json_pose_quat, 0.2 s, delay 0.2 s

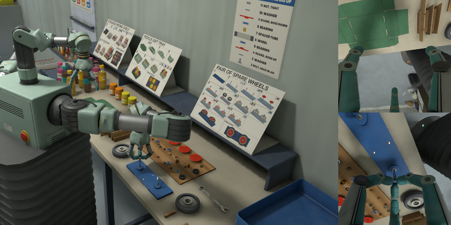R 317 -295 65, 0 0 -100, -14 99 1, 10, tips 0 -12 133, 12 7 133, -11 7 133. L 479 192 250, 0 0 -100, 0 -100 0, 142, tips 0 82 147, 71 -41 147, -71 -41 147. Base. Camera -640 -1026 923, 76 46 -46, 54 -84 4
{"right": {"position": [0.317, -0.295, 0.065], "rotation": [0.001, 0.071, -0.997, -0.002], "gripper": 0.010, "thumb": [0.000, -0.012, 0.133], "index": [0.012, 0.007, 0.133], "middle": [-0.011, 0.007, 0.133]}, "left": {"position": [0.479, 0.192, 0.250], "rotation": [0.001, -1.000, 0.000, 0.001], "gripper": 0.142, "thumb": [0.000, 0.082, 0.147], "index": [0.071, -0.041, 0.147], "middle": [-0.071, -0.041, 0.147]}, "base": [0.000, 0.000, 0.000]}

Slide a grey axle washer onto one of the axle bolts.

{"right": {"position": [0.318, -0.297, 0.060], "gripper": 0.000, "thumb": [0.000, -0.009, 0.130], "index": [0.007, 0.004, 0.129], "middle": [-0.006, 0.004, 0.129]}}
